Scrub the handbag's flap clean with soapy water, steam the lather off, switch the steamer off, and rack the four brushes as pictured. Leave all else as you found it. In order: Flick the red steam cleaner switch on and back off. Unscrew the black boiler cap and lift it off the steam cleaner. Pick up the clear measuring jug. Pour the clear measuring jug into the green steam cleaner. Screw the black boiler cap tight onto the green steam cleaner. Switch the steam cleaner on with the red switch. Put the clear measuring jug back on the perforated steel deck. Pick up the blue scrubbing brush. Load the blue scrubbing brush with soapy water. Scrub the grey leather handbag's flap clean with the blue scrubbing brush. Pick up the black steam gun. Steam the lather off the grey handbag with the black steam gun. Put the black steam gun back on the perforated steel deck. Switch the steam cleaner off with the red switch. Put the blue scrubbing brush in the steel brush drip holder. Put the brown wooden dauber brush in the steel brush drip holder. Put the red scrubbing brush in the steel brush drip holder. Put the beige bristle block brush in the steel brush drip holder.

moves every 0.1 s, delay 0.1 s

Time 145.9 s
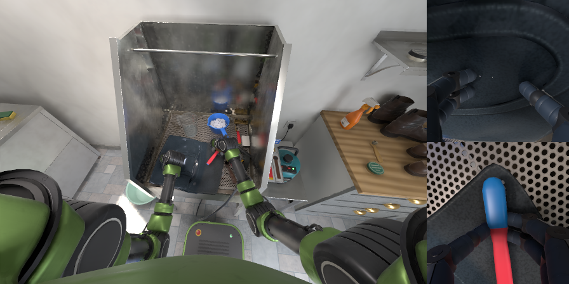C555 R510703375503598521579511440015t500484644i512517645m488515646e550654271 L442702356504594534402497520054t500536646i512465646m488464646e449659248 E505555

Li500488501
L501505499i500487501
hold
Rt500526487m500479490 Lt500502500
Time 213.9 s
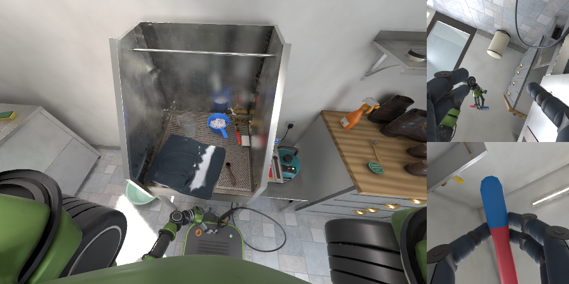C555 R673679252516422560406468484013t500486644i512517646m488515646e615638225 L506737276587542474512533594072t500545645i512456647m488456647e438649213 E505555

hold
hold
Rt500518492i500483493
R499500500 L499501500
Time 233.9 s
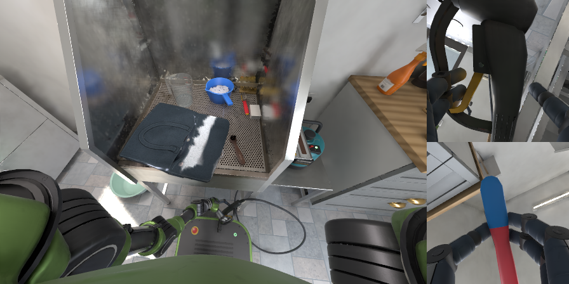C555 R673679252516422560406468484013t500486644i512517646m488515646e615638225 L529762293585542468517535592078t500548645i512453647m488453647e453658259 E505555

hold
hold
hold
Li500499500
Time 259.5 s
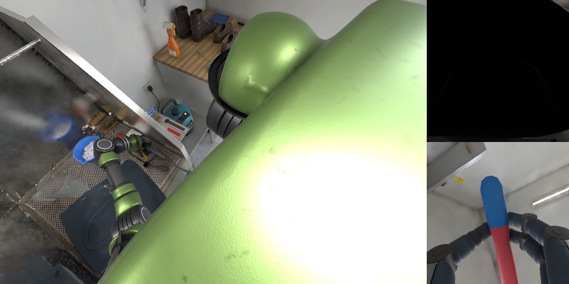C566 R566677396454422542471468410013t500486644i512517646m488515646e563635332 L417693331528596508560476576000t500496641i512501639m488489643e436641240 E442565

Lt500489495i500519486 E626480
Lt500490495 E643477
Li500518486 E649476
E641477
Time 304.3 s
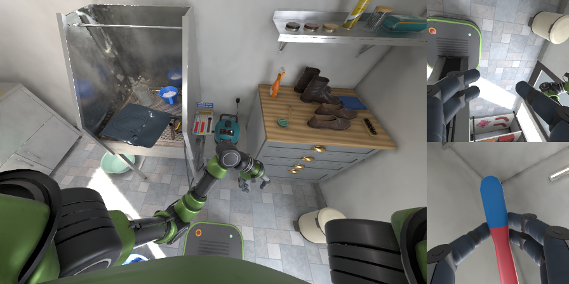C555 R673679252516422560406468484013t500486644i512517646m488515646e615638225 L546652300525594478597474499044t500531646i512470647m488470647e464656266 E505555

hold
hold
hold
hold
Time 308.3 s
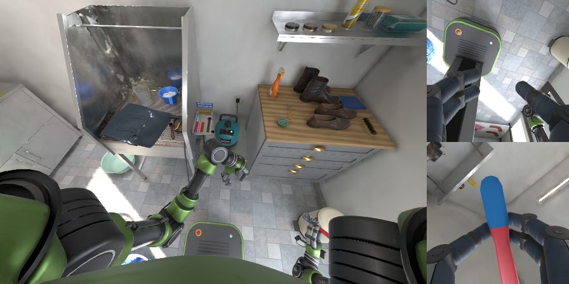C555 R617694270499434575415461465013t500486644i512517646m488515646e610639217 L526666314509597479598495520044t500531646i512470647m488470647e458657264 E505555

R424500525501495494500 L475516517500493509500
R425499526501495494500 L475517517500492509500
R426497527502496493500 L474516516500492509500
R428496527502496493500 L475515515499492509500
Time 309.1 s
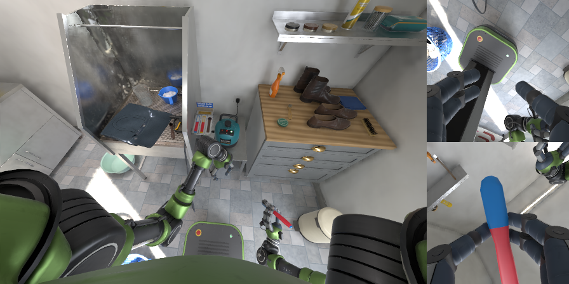C555 R571693287483433573414474456013t500486644i512517646m488515646e596648218 L513675323496597478593512534044t500531646i512470647m488470647e457657265 E505555

R471496511501498496500t500517493i500483493m500485494e487506502
R478497509501499497500e505505527
R482498507501499498500t500516493e512504534
R485499506500499498500t500517493e505503522
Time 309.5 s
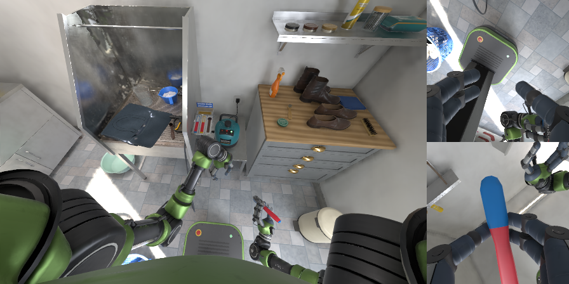C555 R563692290480433572414478455013t500486644i512517646m488515646e594650224 L513675323496597478593512534044t500531646i512470647m488470647e457657265 E505555

R487499505e496503505
R487498504501500498500
R486498504501500498500
R486498504501499498500
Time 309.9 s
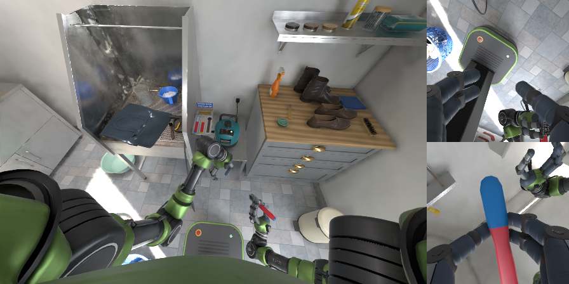C555 R558692292478433571413480454013t500486644i512517646m488515646e592651224 L513675323496597478593512534044t500531646i512470647m488470647e457657265 E505555

R486498505500499498500
R487498505
R486498506500499498500
R474496511501498496500
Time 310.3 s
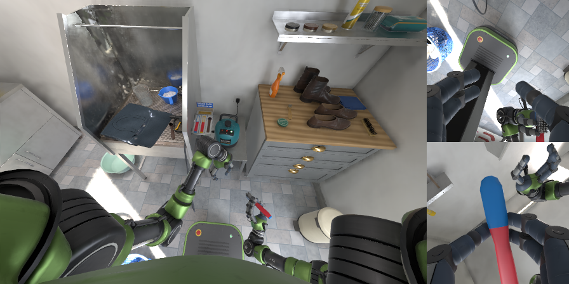C555 R554692294476434571413481454013t500486644i512517646m488515646e590651224 L513675323496597478593512534044t500531646i512470647m488470647e457657265 E505555

R455493520502497494500
R439491527503497492500
R432490531502496490500
R430489532502496489500
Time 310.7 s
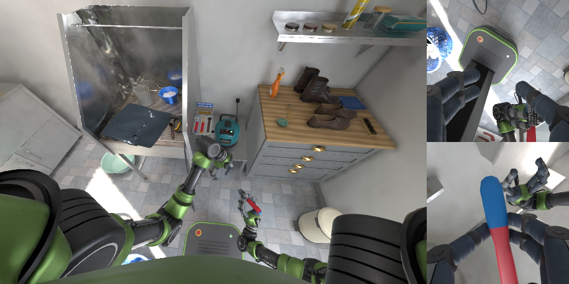C555 R537689302469434568414489450013t500486644i512517646m488515646e581655228 L513675323496597478593512534044t500531646i512470647m488470647e457657265 E505555

R431488532502496489500t500518492
R446490525502497491500t500521490i500481492m500482492
R468494514t500519492i500482493m500484493
Rt500519491i500482492
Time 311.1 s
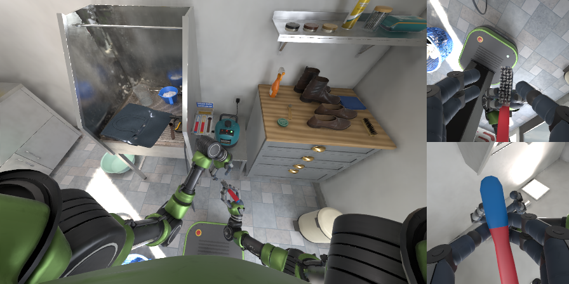C555 R519686311460436566415499447013t500486644i512517646m488515646e573657233 L513675323496597478593512534044t500531646i512470647m488470647e457657265 E505555

Rt500517493i500483494m500485494
hold
hold
Ri500483493
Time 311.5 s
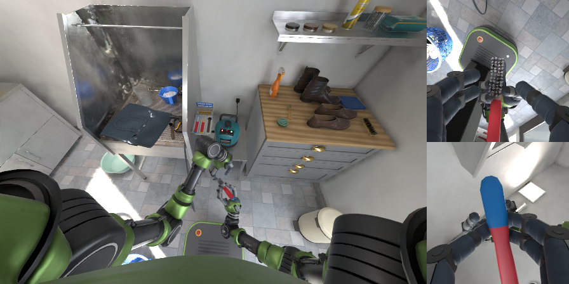C555 R517686311459437566415500447013t500486644i512517646m488515646e572657233 L513675323496597478593512534044t500531646i512470647m488470647e457657265 E505555

hold
R501500499
hold
hold
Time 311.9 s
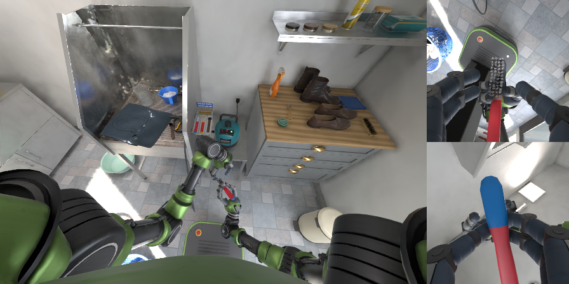C555 R517686311459437566415500447013t500486644i512517646m488515646e572657233 L513675323496597478593512534044t500531646i512470647m488470647e457657265 E505555

hold
hold
hold
hold
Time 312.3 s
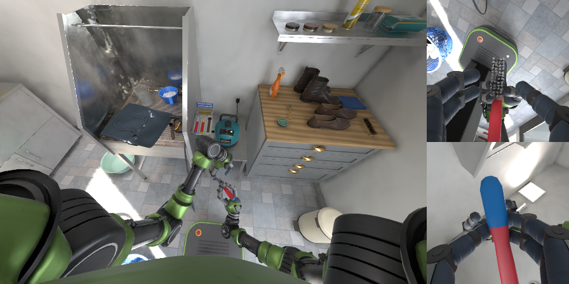C555 R517686311459437566415500447013t500486644i512517646m488515646e572657233 L513675323496597478593512534044t500531646i512470647m488470647e457657265 E505555

hold
hold
hold
hold
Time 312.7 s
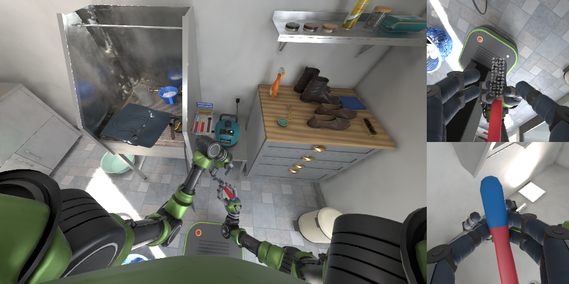C555 R517686311459437566415500447013t500486644i512517646m488515646e572657233 L513675323496597478593512534044t500531646i512470647m488470647e457657265 E505555

hold
hold
hold
hold
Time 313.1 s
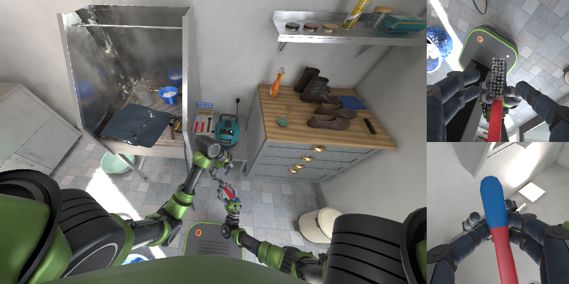C555 R517686311459437566415500447013t500486644i512517646m488515646e572657233 L513675323496597478593512534044t500531646i512470647m488470647e457657265 E505555

hold
hold
hold
hold
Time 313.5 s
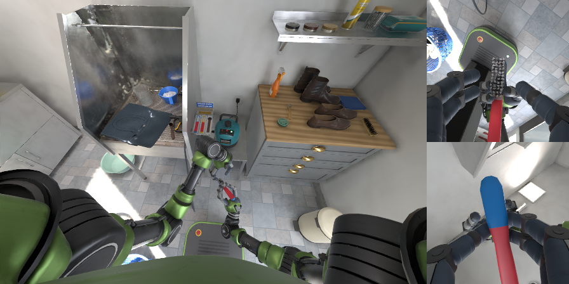C555 R517686311459437566415500447013t500486644i512517646m488515646e572657233 L513675323496597478593512534044t500531646i512470647m488470647e457657265 E505555

hold
hold
hold
hold
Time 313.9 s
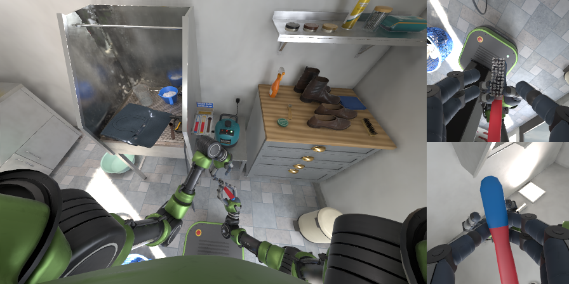C555 R517686311459437566415500447013t500486644i512517646m488515646e572657233 L513675323496597478593512534044t500531646i512470647m488470647e457657265 E505555

hold
hold
hold
hold
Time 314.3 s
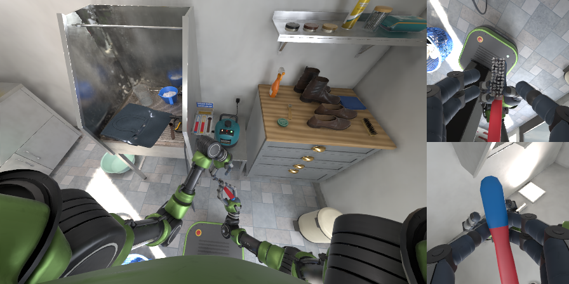C555 R517686311459437566415500447013t500486644i512517646m488515646e572657233 L513675323496597478593512534044t500531646i512470647m488470647e457657265 E505555

hold
hold
hold
hold
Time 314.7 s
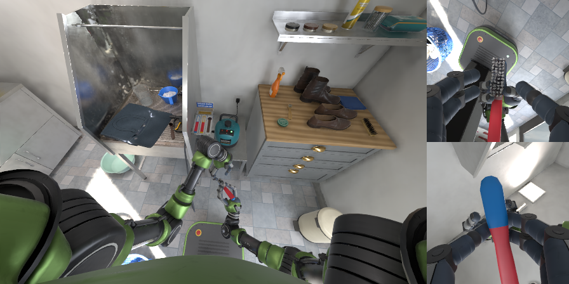C555 R517686311459437566415500447013t500486644i512517646m488515646e572657233 L513675323496597478593512534044t500531646i512470647m488470647e457657265 E505555

hold
hold
hold
hold
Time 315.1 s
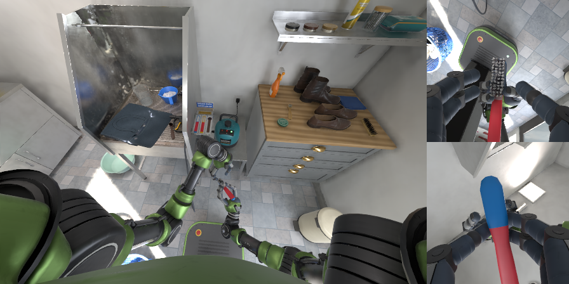C555 R517686311459437566415500447013t500486644i512517646m488515646e572657233 L513675323496597478593512534044t500531646i512470647m488470647e457657265 E505555

hold
hold
hold
hold
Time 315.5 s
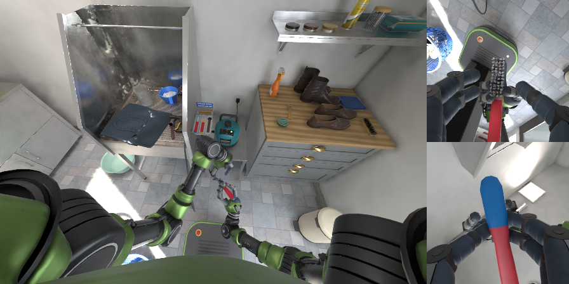C555 R517686311459437566415500447013t500486644i512517646m488515646e572657233 L513675323496597478593512534044t500531646i512470647m488470647e457657265 E505555

hold
hold
hold
hold
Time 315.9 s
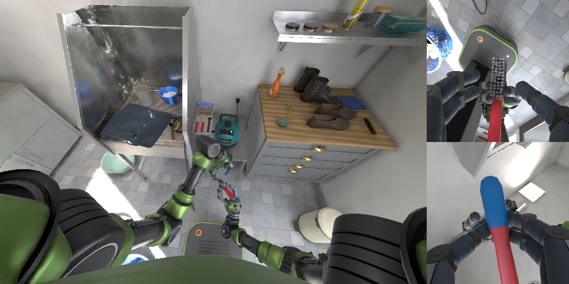C555 R517686311459437566415500447013t500486644i512517646m488515646e572657233 L513675323496597478593512534044t500531646i512470647m488470647e457657265 E505555

hold
hold
hold
hold
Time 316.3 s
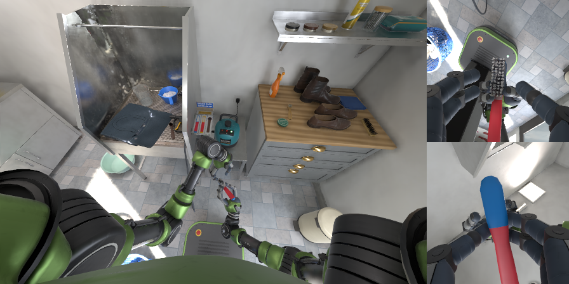C555 R517686311459437566415500447013t500486644i512517646m488515646e572657233 L513675323496597478593512534044t500531646i512470647m488470647e457657265 E505555

hold
hold
hold
hold
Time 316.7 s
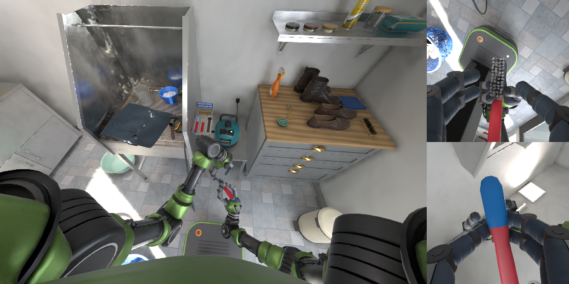C555 R517686311459437566415500447013t500486644i512517646m488515646e572657233 L513675323496597478593512534044t500531646i512470647m488470647e457657265 E505555

hold
hold
hold
hold
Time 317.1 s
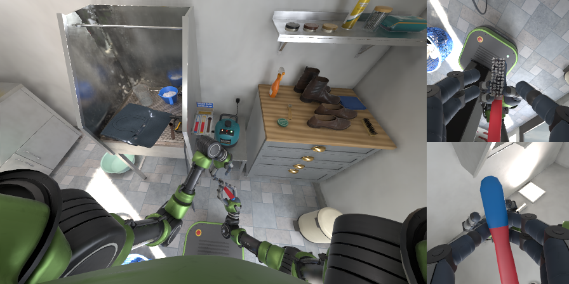C555 R517686311459437566415500447013t500486644i512517646m488515646e572657233 L513675323496597478593512534044t500531646i512470647m488470647e457657265 E505555

hold
hold
hold
hold
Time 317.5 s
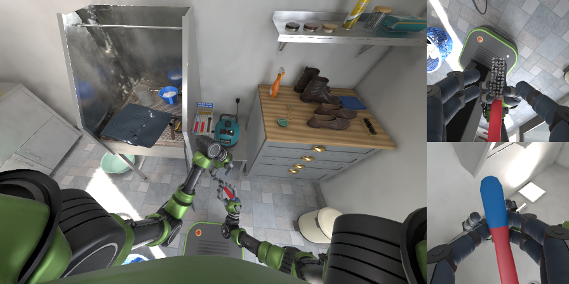C555 R517686311459437566415500447013t500486644i512517646m488515646e572657233 L513675323496597478593512534044t500531646i512470647m488470647e457657265 E505555

hold
hold
hold
hold
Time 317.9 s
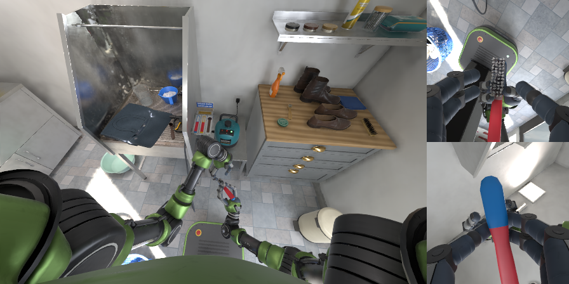C555 R517686311459437566415500447013t500486644i512517646m488515646e572657233 L513675323496597478593512534044t500531646i512470647m488470647e457657265 E505555

hold
hold
hold
hold
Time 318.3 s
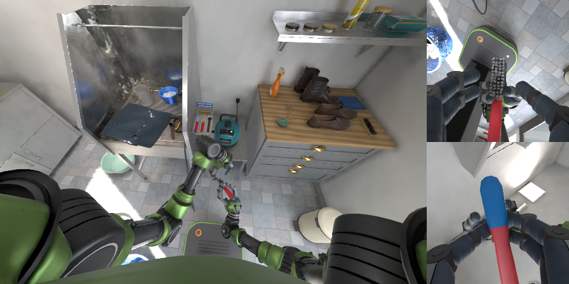C555 R517686311459437566415500447013t500486644i512517646m488515646e572657233 L513675323496597478593512534044t500531646i512470647m488470647e457657265 E505555

hold
hold
hold
hold
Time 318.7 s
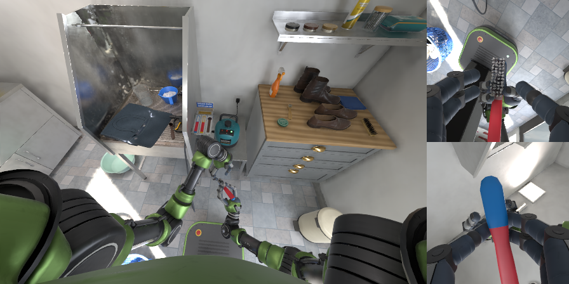C555 R517686311459437566415500447013t500486644i512517646m488515646e572657233 L513675323496597478593512534044t500531646i512470647m488470647e457657265 E505555

hold
hold
hold
hold
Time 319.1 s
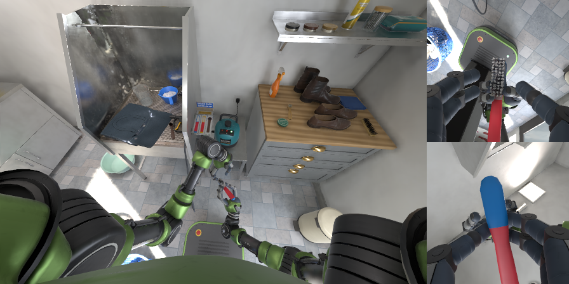C555 R517686311459437566415500447013t500486644i512517646m488515646e572657233 L513675323496597478593512534044t500531646i512470647m488470647e457657265 E505555

hold
hold
hold
hold
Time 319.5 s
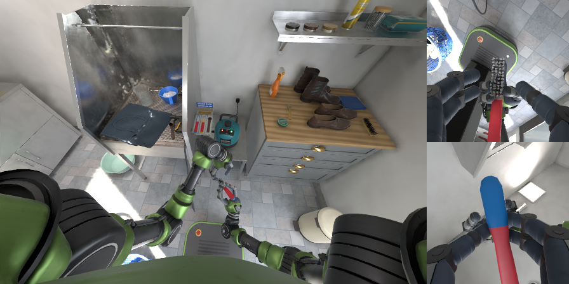C555 R517686311459437566415500447013t500486644i512517646m488515646e572657233 L513675323496597478593512534044t500531646i512470647m488470647e457657265 E505555

hold
hold
hold
hold
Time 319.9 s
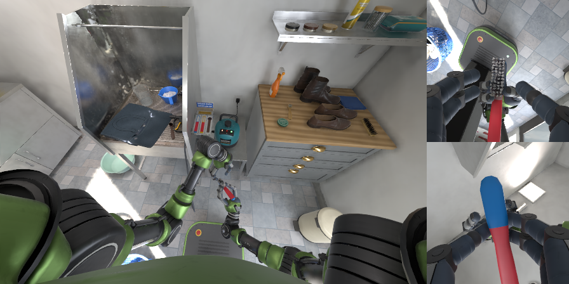C555 R517686311459437566415500447013t500486644i512517646m488515646e572657233 L513675323496597478593512534044t500531646i512470647m488470647e457657265 E505555

hold
hold
hold
hold
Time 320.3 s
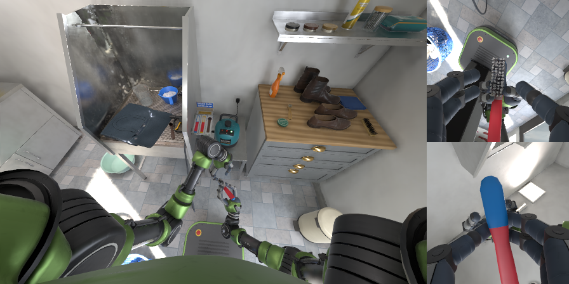C555 R517686311459437566415500447013t500486644i512517646m488515646e572657233 L513675323496597478593512534044t500531646i512470647m488470647e457657265 E505555

hold
hold
hold
hold
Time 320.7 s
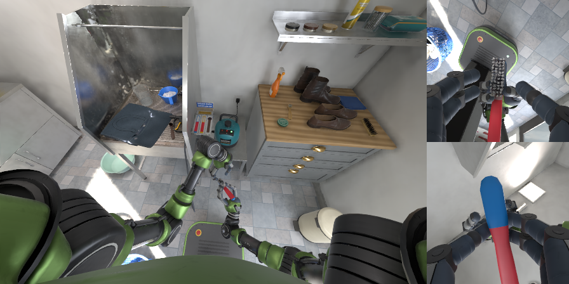C555 R517686311459437566415500447013t500486644i512517646m488515646e572657233 L513675323496597478593512534044t500531646i512470647m488470647e457657265 E505555

hold
hold
hold
hold
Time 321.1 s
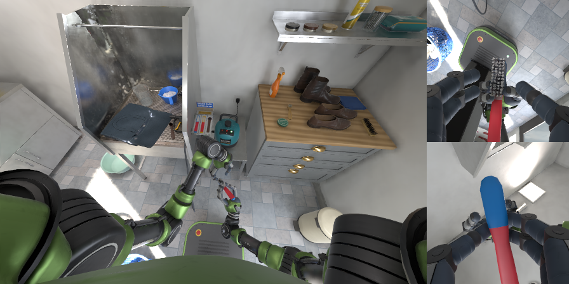C555 R517686311459437566415500447013t500486644i512517646m488515646e572657233 L513675323496597478593512534044t500531646i512470647m488470647e457657265 E505555

hold
hold
hold
hold
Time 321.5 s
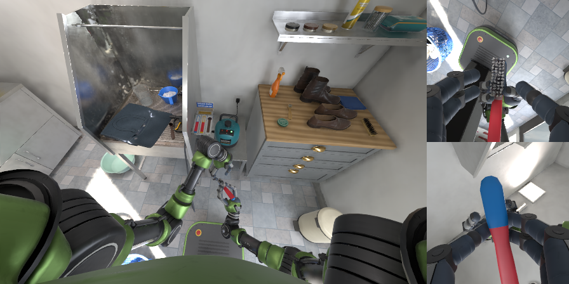C555 R517686311459437566415500447013t500486644i512517646m488515646e572657233 L513675323496597478593512534044t500531646i512470647m488470647e457657265 E505555

hold
hold
hold
hold
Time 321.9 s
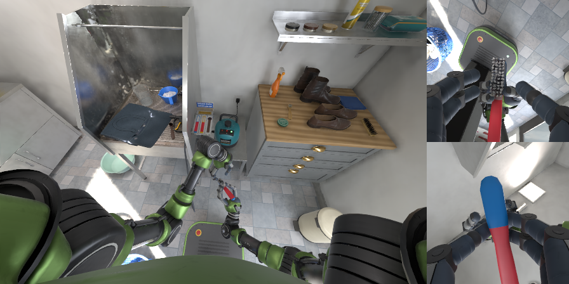C555 R517686311459437566415500447013t500486644i512517646m488515646e572657233 L513675323496597478593512534044t500531646i512470647m488470647e457657265 E505555

hold
hold
hold
hold
